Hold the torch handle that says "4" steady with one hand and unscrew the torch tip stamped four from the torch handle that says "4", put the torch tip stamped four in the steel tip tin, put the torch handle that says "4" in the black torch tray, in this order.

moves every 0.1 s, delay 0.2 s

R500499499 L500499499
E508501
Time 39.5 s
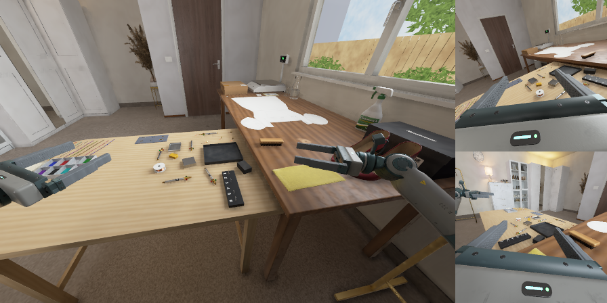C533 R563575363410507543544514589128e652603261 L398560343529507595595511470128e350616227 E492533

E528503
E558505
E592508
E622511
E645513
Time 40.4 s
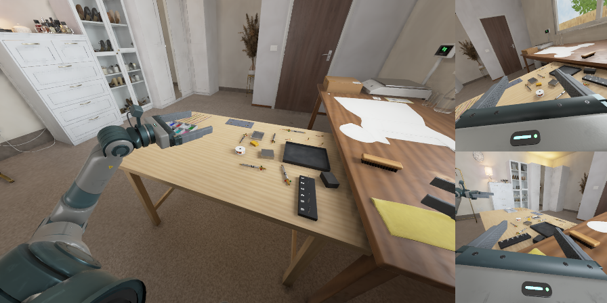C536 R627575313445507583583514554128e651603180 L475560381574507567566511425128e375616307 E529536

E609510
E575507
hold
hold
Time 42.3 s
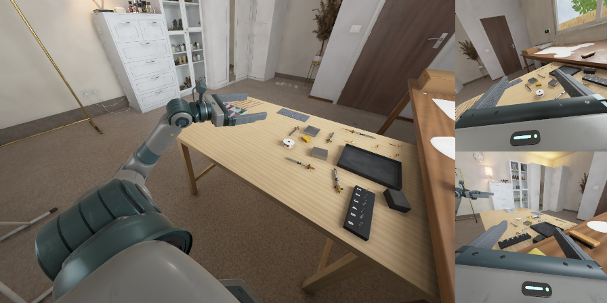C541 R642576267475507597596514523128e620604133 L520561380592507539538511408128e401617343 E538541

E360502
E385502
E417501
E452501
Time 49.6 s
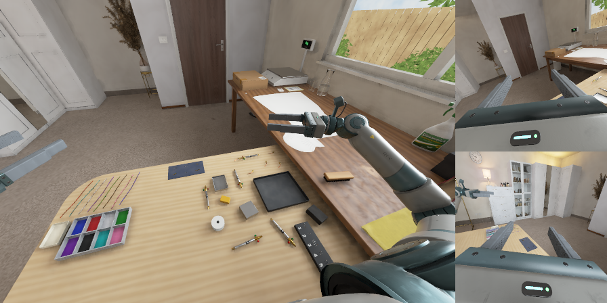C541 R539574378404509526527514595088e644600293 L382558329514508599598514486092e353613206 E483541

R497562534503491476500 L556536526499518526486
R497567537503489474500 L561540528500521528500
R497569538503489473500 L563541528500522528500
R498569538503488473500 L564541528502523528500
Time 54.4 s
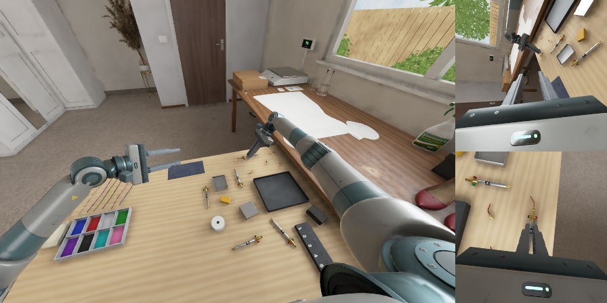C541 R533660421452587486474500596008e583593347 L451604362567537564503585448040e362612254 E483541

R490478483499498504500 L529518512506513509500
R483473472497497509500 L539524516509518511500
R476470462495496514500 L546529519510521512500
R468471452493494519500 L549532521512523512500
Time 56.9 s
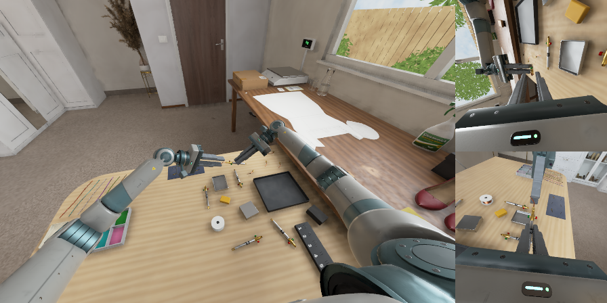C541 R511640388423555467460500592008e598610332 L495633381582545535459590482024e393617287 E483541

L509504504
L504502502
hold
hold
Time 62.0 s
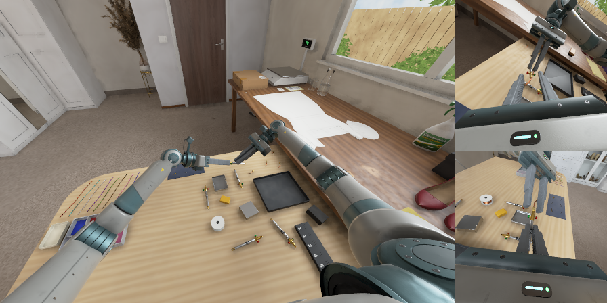C541 R511640388423555467460500592008e597610332 L499636383582545536555455430038e402622287 E483541

L500499499564535526500
L499499499553529522462
L499499499534519514500
hold
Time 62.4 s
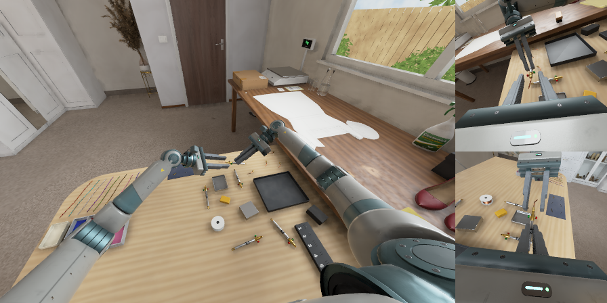C541 R511640388423555467460500592008e597610332 L499636383582544536525529408038e400620288 E483541

hold
hold
hold
hold
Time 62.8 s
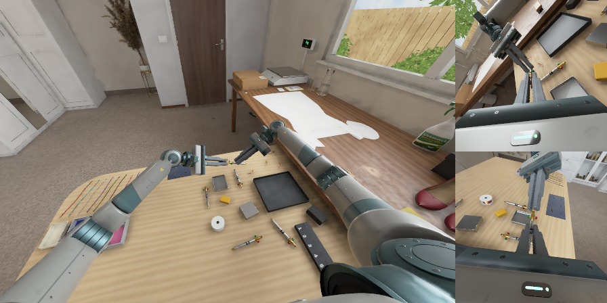C541 R511640388423555467460500592008e598610332 L499636383582544535505557418008e399620288 E483541

L499499499481489492500
L499499499461479484500
L499499498445470477500
L500499498439467474500
L500499498437466474500e509507498
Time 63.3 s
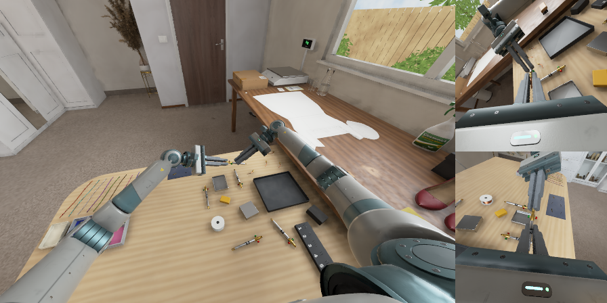C541 R511640388423555467460500592008e597610332 L499636383582544536516543411008e400620288 E483541

L500498499437466473500
L500498499437466473500
L500499499437466473500
L500499499437466473500
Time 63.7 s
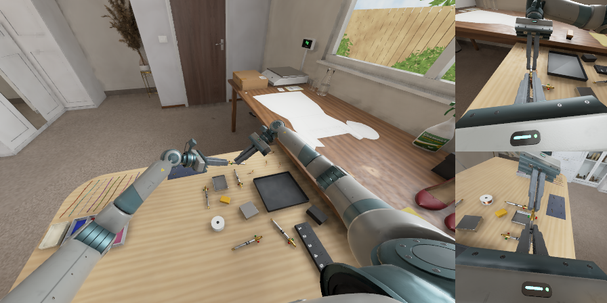C541 R511640388423555467460500592008e597610332 L499636383582545535551470419008e402622287 E483541

L499498499437466473500
L499499498437466473500
L500498498436466473500
L500499498436466474500e513508498
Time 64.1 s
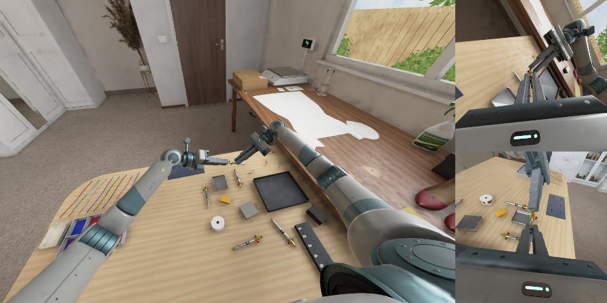C541 R511640388423555467460500592008e597610332 L499636383582545535553417482008e404624286 E483541

L500498499436466474500
L500498499444470477500
L499499499462480484500
L499499498481490491531
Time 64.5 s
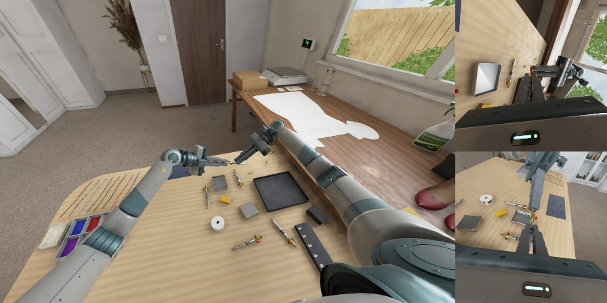C541 R511640388423555467460500592008e597610332 L499636383582545535518421558008e407627286 E483541

hold
hold
hold
L500498499508504503500
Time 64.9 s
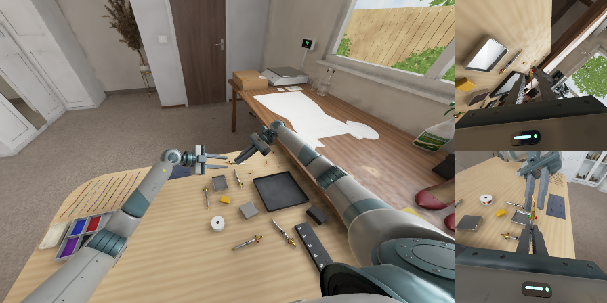C541 R511641388423555467460500592008e597610332 L499636383583544535496444582039e409628285 E483541

L500499499526514511500
L500499499544523519500
L499499499556530524500
L499499499561533526500
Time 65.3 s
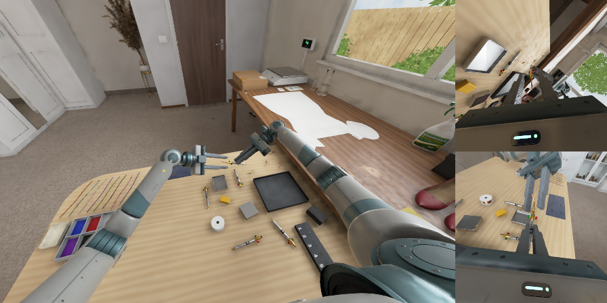C541 R511641388423555467460500592008e597610332 L499636383583544535501437578039e409628285 E483541

L499499499563534526500
L499499499564534526500
L500499499564534526500
L500499498563534527500
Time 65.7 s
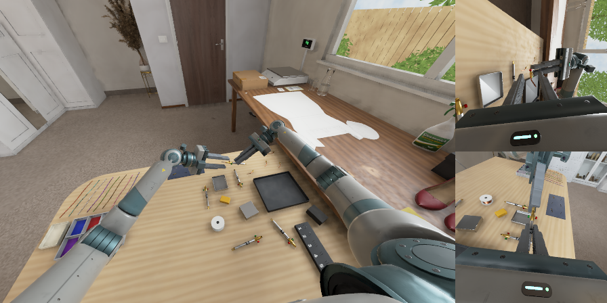C541 R511641388423555467460500592008e597610332 L499636383582545535541411519039e405625286 E483541

L499498499563534527500
L499498499563534527500e496494503
L499498499563534526500
L500499498563534526500
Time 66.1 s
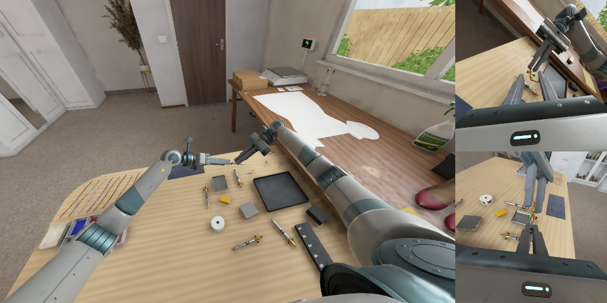C541 R511641388423555467460500592008e597610332 L499636383582545535557441443039e402622287 E483541

L499499499563534526500
L499499499563534527462
L499499499551528522500
L499499499533518514500
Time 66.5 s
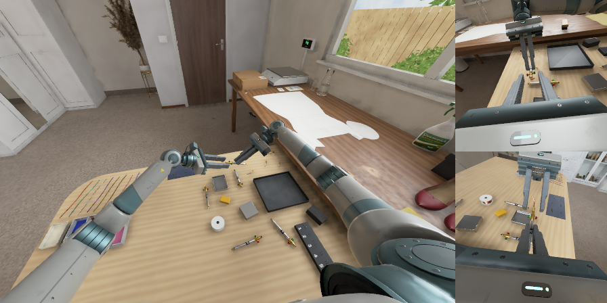C541 R511641388423555467460500592008e597610332 L499636383582544536534512407039e400621287 E483541

hold
L500499498
hold
hold
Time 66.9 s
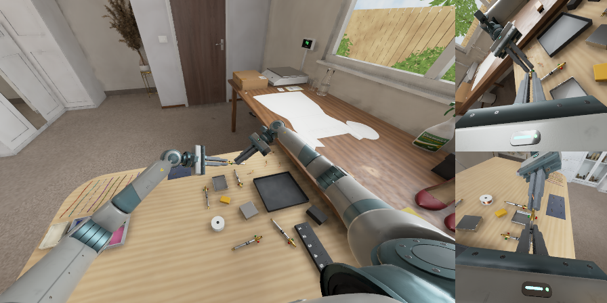C541 R511641388423555467460500592008e597610332 L499636383582544536505556418008e399619288 E483541

hold
L500499499496498498500
L500499499480489491500
L500499499461479484500
L500498498447471477500
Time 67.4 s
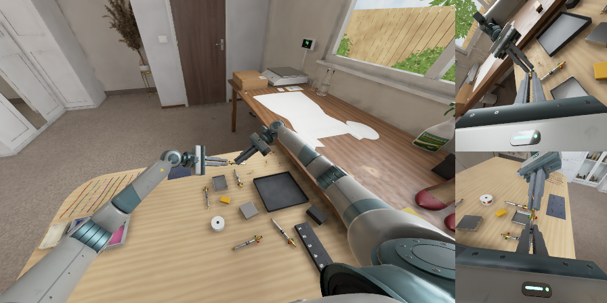C541 R511641388423555467460500592008e597610332 L499636383582544536505557418007e399619288 E483541

L500498498440468475500
L500499498438467473500e509508499
L499499499437466473500
L499499499437466473500
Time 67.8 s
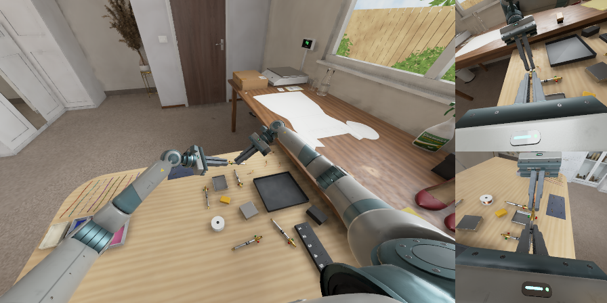C541 R511641388423555467460500592008e597610332 L499636383582545536536508407007e400620287 E483541

L500498499437466473500
L500499499437466473500
L500499499437466473500
L500499499437466473500e513508498
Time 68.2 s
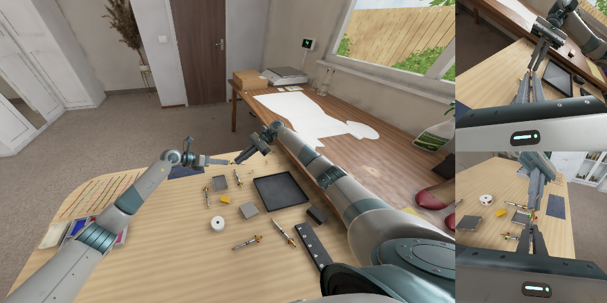C541 R511640388423555467460500592008e597609332 L499636383582545535557438446007e402622287 E483541

L500499499437466473500
L500499498437466473500
L500499498437466473500
L499498498444470476500
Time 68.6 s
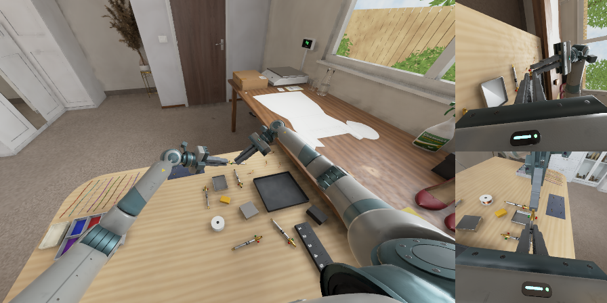C541 R511640388423555467460500592008e598609332 L499636383582545535539411522007e405625286 E483541

L499498499462480484500
L500498499480490492531
hold
hold
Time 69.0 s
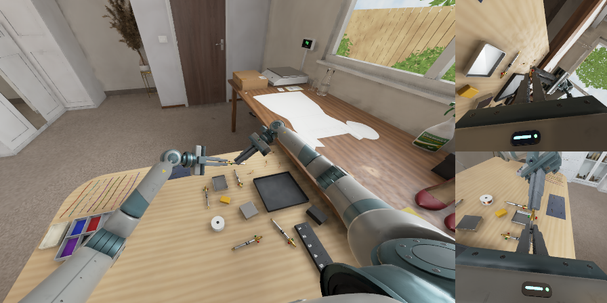C541 R511641388423555467460500592008e597610332 L499636383582544535499438579007e408628285 E483541

hold
L499499499508504503500
L499499499526514510500
L499499499544524518500
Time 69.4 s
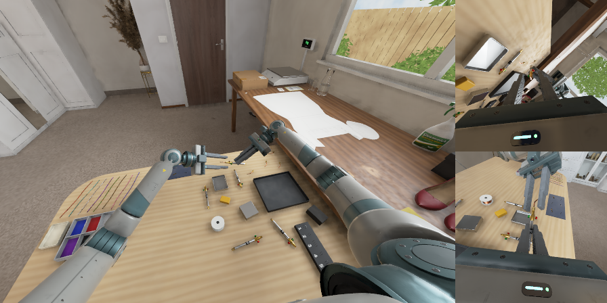C541 R511641388423555467460500592008e597610332 L499636383582545535496444583038e409627285 E483541

L499499498556531524500
L499499498561533526500
L499499499563534526500
L499499499564534526500e494495502
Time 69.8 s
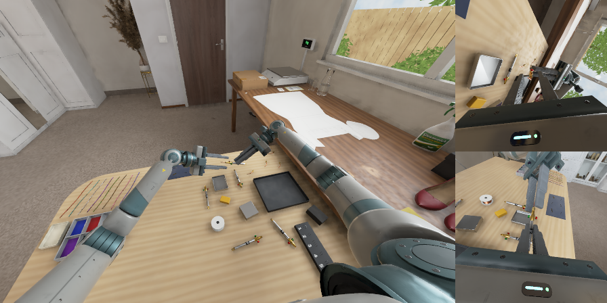C541 R511641388423555467460500592008e597610332 L499636383582545535521419555038e407626286 E483541

L500499499564534526500
L499499499564534526500
L499498499563534526500
L499499499563534527500
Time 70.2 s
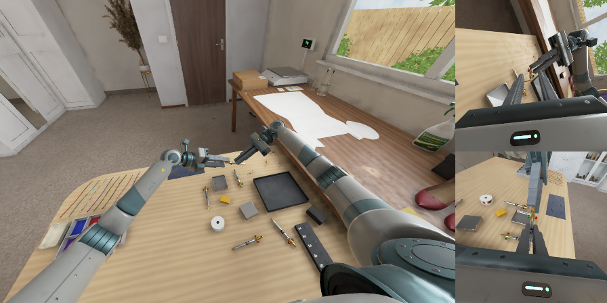C541 R511641388423555467460500592008e597610332 L499636383582545535554418479038e404624287 E483541

L499498499563534527500
L500499498563534527500
L500499498563534526500
L500499499563534526462
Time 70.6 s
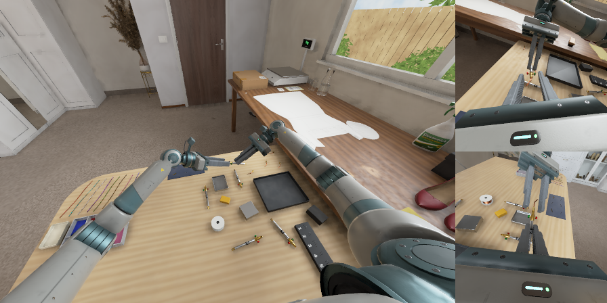C541 R511641388423555467460500592008e597610332 L499636383582545536550474417038e401621287 E483541

L499498499551528521500
L499498499532518514500
L499499499515508506500
L500499499
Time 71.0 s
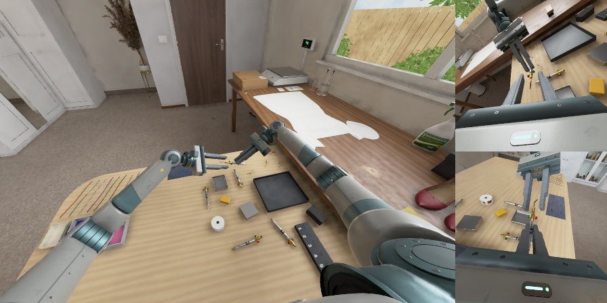C541 R511641388423555467460500592008e597610332 L499636383582544536514545412038e399619288 E483541

hold
hold
hold
hold
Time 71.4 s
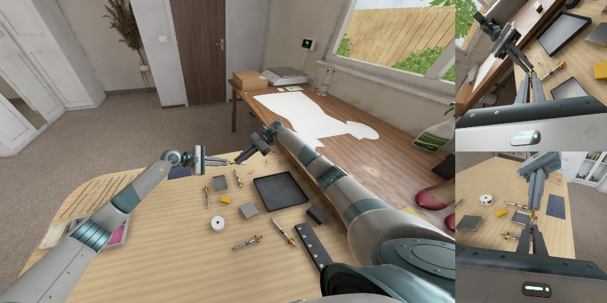C541 R511641388423555467460500592008e597610332 L499636383582544536505557418007e399619288 E483541

hold
L500499499480490492500
L500499499461479484500e507505499
L499499499445470477500
L500499498439467474500
L499499498437466473500
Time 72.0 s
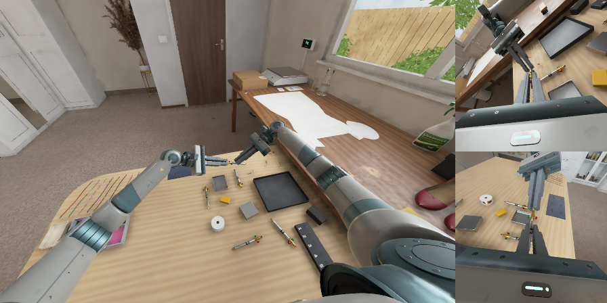C541 R511641388423555467460500592008e598610332 L499636383582545535515542411007e399619288 E483541

L499499499437466473500
L500499499437466473500
L500499499437466474500
L500499498437466474500
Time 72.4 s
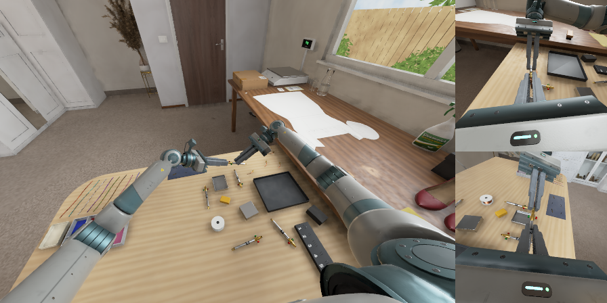C541 R511641388423555467460500592008e597610332 L499636383582545535551470419007e401622287 E483541

L500498498437466474500
L500498498437466473500e512509498
L500499499437466473500
L500499499437466473500
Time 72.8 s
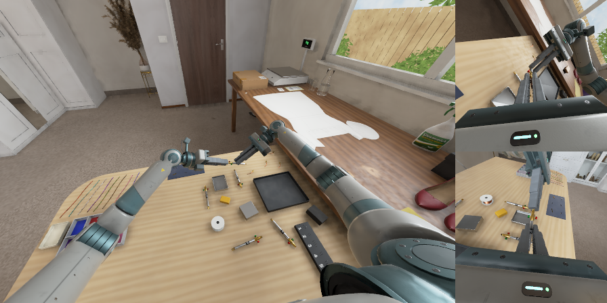C541 R511641388423555467460500592008e597610332 L499636383582545535553417483007e403623287 E483541

L500499499437466473500
L500498498444470476500
L500499498462480484500
L500499498480490492531
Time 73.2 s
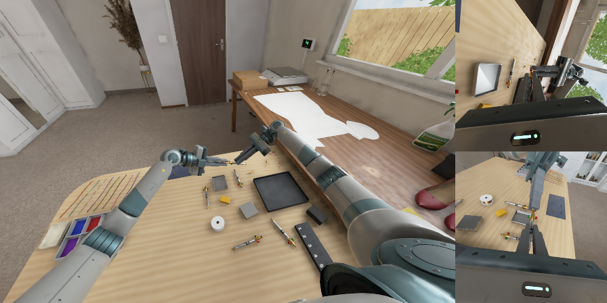C541 R511641388423555467460500592008e597610332 L499636383582545535518420558007e407626286 E483541

L500499499493497497500
hold
hold
L499498499508504503500
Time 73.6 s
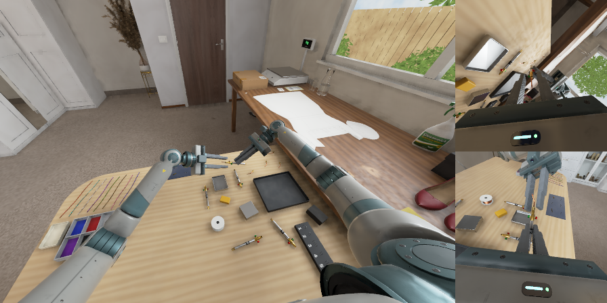C541 R511641388423555467460500592008e597610332 L499636383582545535496443582039e408627285 E483541

L499498498526514511500
L499498498544523518500
L500499499556530524500
L499499499561533525500
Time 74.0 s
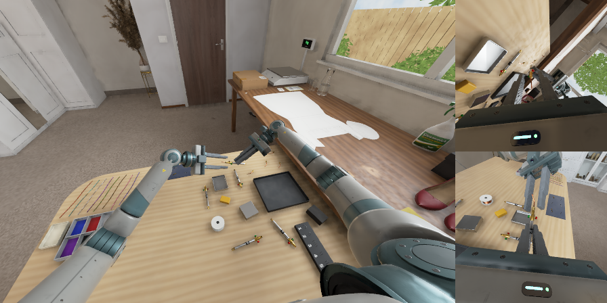C541 R511641388423555467460500592008e597610332 L499636383583545535501437578038e408627285 E483541

L499499499563534526500
L499499499563534526500e494494503
L500499499563534527500
L500499499564534527500
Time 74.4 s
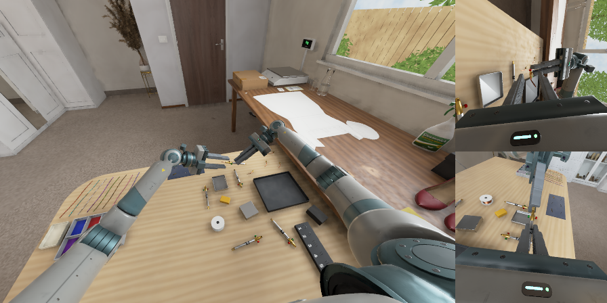C541 R511641388423555467460500592008e597610332 L499636383582545535541411518038e404624286 E483541

L499499499564534527500
L499499499564534526500
L499498499563534526500
L500499498563534526500
